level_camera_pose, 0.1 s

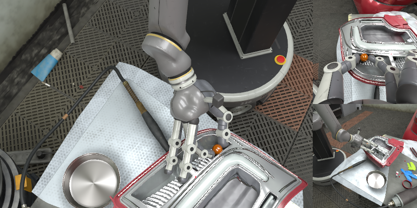R 135 766 218, 43 63 -64, -77 -11 -63, 22, tips 0 -26 176, 30 121 160, 0 19 178, -30 121 160. Camera 893, -1 92 39, 100 1 0
R534692304543563436423489437022t500500500i500500500m500500500r500500500

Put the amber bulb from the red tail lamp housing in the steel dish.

R534691304543563436423489437005t500511497i500499501m500489495r500498501
